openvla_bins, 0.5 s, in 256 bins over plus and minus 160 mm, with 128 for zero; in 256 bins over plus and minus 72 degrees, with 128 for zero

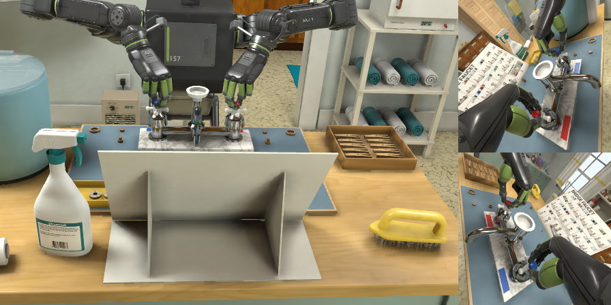R -184 -132 1403, -6 87 50, 71 38 -59, 8, tips 15 37 123, 24 59 124, 5 61 124, -10 43 56, -22 42 51. L 19 -130 1425, -7 87 49, 61 -35 71, 8, tips 15 -35 123, 24 -58 125, 5 -59 124, -10 -43 56, -22 -42 51. Base. Camera 744, 7 -86 -50

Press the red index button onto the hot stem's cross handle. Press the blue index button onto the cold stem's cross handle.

129 123 124 128 128 128 0 128 127 129 128 129 128 128 129 129 128 128 128 128 128 128 128 123 124 128 128 128 0 128 128 128 128 128 128 128 128 128 128 128 128 128 128 128 128 128 128
